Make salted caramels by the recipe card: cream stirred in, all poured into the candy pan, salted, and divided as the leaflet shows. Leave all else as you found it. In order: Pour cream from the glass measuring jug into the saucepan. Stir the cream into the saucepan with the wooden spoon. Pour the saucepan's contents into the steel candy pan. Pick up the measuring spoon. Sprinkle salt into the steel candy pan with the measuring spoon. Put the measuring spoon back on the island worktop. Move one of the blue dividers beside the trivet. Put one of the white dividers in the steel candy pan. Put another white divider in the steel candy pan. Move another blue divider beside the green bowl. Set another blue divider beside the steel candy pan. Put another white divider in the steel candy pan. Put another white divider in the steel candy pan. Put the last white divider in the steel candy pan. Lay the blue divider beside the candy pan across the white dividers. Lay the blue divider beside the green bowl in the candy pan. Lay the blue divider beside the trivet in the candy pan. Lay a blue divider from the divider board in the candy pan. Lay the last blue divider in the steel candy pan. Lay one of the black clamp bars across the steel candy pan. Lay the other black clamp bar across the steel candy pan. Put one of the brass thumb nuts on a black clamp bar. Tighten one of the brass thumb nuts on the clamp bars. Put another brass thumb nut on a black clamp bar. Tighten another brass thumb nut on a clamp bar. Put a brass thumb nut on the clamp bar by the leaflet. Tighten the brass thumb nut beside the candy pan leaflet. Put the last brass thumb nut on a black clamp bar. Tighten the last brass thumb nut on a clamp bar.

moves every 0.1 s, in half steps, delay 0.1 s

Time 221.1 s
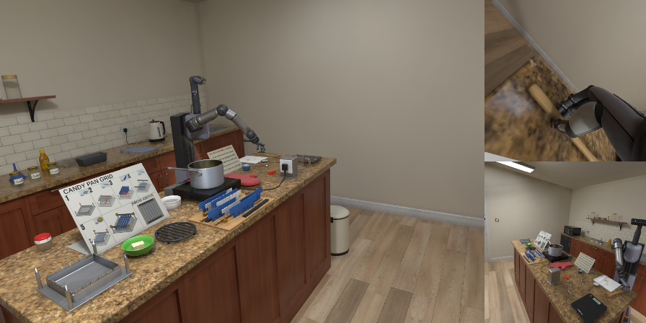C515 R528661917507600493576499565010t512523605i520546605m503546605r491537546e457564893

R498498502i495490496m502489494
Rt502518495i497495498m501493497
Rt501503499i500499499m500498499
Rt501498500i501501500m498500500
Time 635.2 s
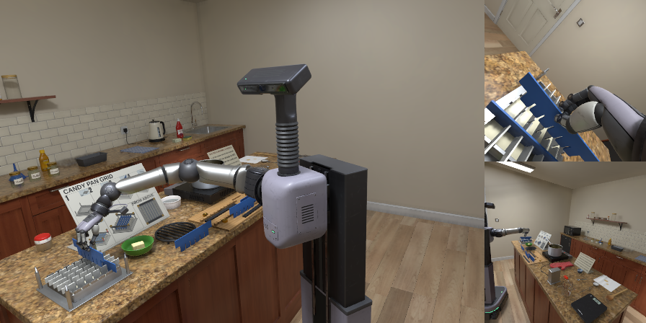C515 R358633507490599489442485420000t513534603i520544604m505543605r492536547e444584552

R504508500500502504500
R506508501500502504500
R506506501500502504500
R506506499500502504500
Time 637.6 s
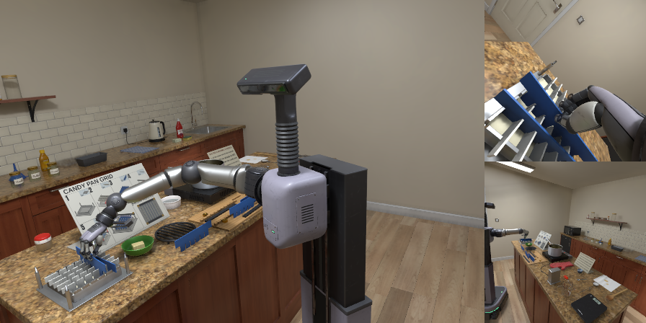C515 R358642507484598490440482422000t513534603i520544604m505543605r492536547e446586555

hold
Rt503527486i497488495
hold
hold
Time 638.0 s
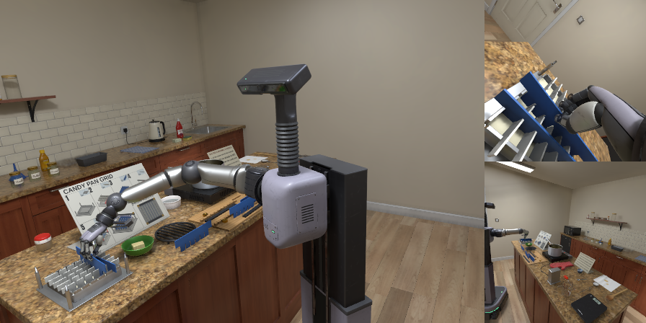C515 R358642507484598490440482422000t512534603i520544604m505543605r492536547e446586555

hold
hold
R504496496498500498500
R504492496
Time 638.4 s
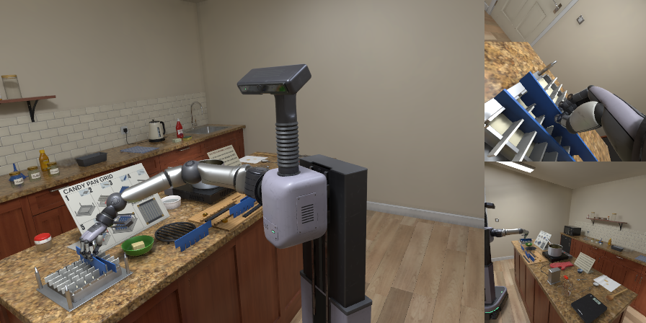C515 R358642507484598490440482422000t512534603i521543605m505543605r492536547e446586555

hold
R504494496
hold
hold
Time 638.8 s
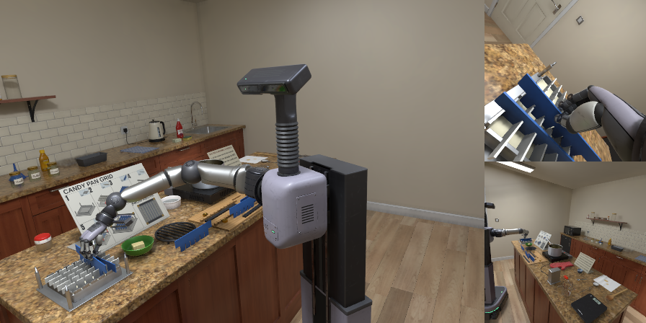C515 R359641506485598489440482422000t512534603i521543605m505543605r492536547e446586555

hold
hold
hold
hold
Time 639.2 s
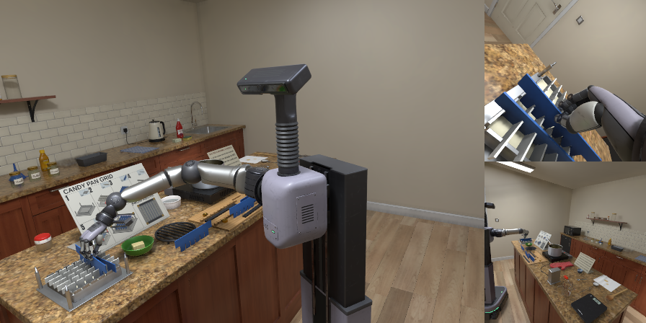C515 R359641506485598489440482422000t512534603i521543605m505543605r492536547e446586555

hold
hold
hold
hold
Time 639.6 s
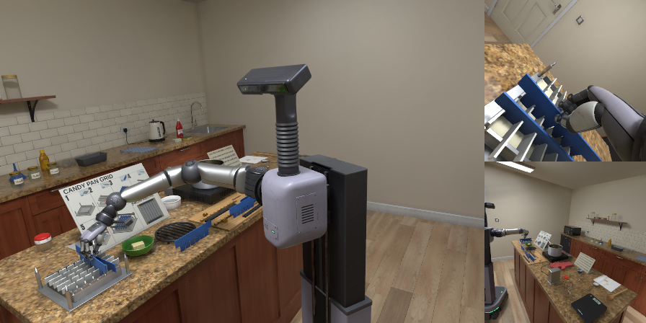C515 R359641506485598489440482422000t512534603i521543605m505543605r492536547e446586555

hold
R502496498500498500500
hold
R502496500498496498500
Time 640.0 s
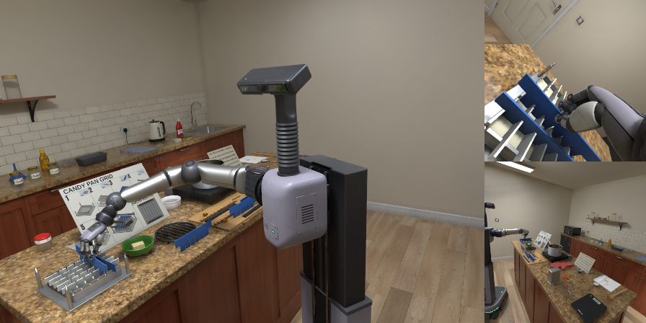C515 R359641506485598489441482421000t512534603i521543605m505543605r492536547e446586555

R502498500
R500498500498496498500
R500498500500496498500
R500498498500496496500
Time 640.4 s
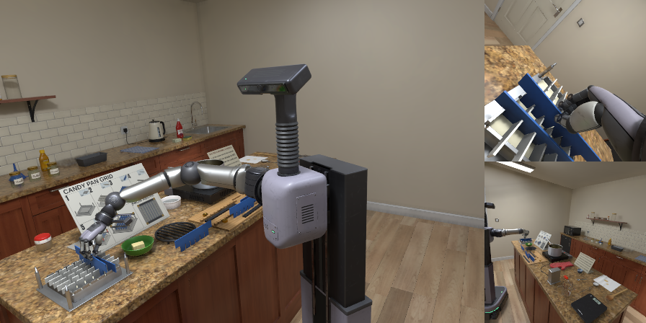C515 R358641506487598488442482420000t512534603i521543605m505543605r492536547e445587554

hold
R500496498498498498500
R502496500498496498500
R502498502498496498500
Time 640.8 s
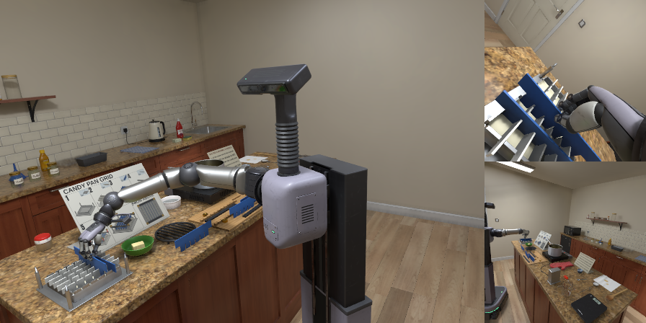C515 R358641506489599487443483419000t513534603i521544605m505543605r492536547e444588552

R500498500498496498500
R500498500500496498500t503527485i496487494
R500498498500496496500
R502498498502498498500
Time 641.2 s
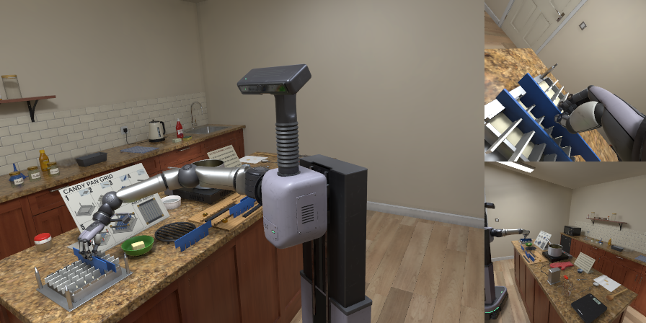C515 R358642507491599486445484418000t512534603i520543605m505543605r492536547e444589551

R504498496504498504500
R506500497
R506502499502500504500
R504506498
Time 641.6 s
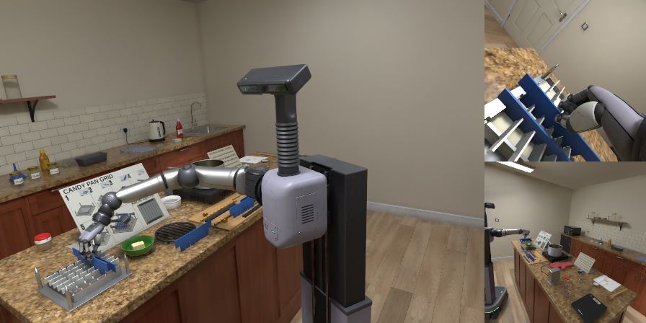C515 R358642506490599488446484417000t512534603i520543605m505543605r492536547e443589550

R502508498
R502508498
R500506500498500498500
R500504500
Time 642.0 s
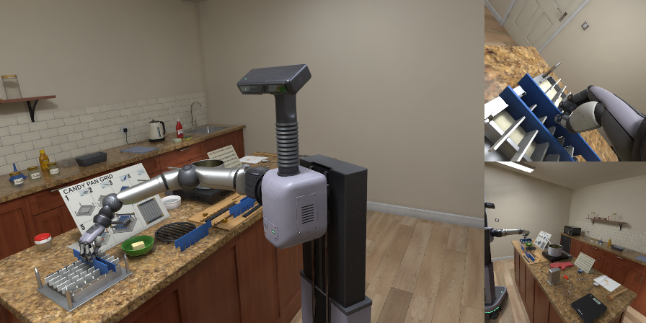C515 R358644506489599488446484417000t512534603i520543605m505543605r492536547e444589551

R500504500496500496500
R502506500
R502508500
R502508500
